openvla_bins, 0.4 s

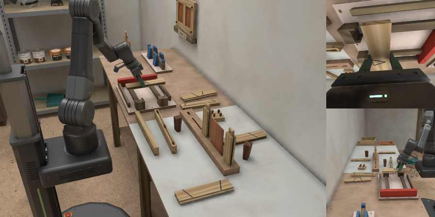R -118 -141 1741, 38 73 56, -32 -46 83, 49. Base. Camera 864, -1 -87 -50

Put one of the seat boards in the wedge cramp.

106 94 192 128 128 128 90 128 128 128
